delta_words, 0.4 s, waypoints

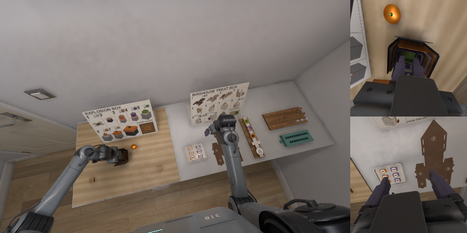R 247 788 198, 0 100 0, 98 0 20, 94. L -384 902 61, 0 100 0, 20 0 -98, 20. Base. Camera 990, 0 93 36, 100 0 0

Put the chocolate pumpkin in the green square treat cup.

R right 1 tipaway 0 L right 53 up 25 away 50 tipaway 0 B500500500
